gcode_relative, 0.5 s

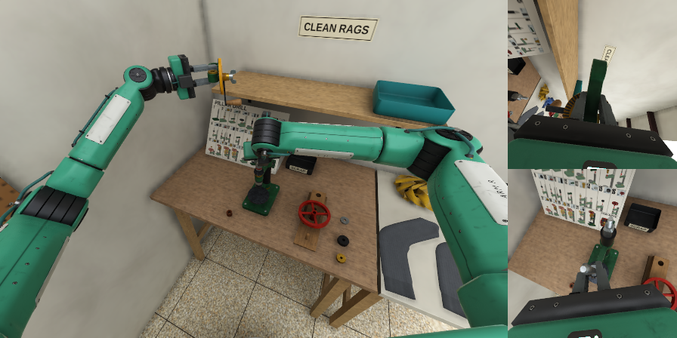R 667 -70 255, 57 1 -82, 2 -100 0, 14. L 803 63 499, 38 -92 0, 1 0 100, 24. Head -5 42. Camera 142 -7 691, 74 -6 -67, -9 -100 0

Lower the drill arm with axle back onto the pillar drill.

T1 G91 G1 X1.6 Y-0.1 Z-12.2
T2 G91 G1 X0.0 Y0.0 Z0.0 A0.0 B0.0 C0.0 S0.0
